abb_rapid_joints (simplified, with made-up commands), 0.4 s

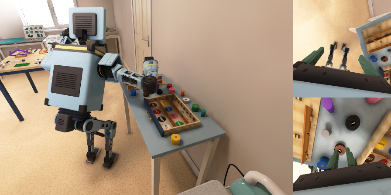R joints -40 67 81 135 90 -100 42, 273 -481 99, 0 -1 -100, -33 -95 1, 24. L joints 152 17 -81 106 122 -98 94, 366 16 303, 0 0 -100, 0 -100 0, 110. Torso joints 325. Base. Camera -846 -826 720, 80 27 -54, 31 -95 -2
T_ROB_R: MoveAbsJ [-40.0,67.5,80.9,135.3,89.8,-100.0,42.2], v10, fine, tool0;
T_ROB_R: g_MoveTo 23.6;
T_ROB_L: MoveAbsJ [151.8,16.6,-80.9,106.0,122.1,-97.8,93.9], v10, fine, tool0;
T_ROB_L: g_MoveTo 110.0;
Set_torso [325.0];
Set_base [0.0,0.0,0.0];

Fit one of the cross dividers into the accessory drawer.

T_ROB_R: MoveAbsJ [-39.0,82.2,76.7,135.8,91.1,-95.2,74.9], v200, fine, tool0;
Set_base [0.0,0.1,0.0];
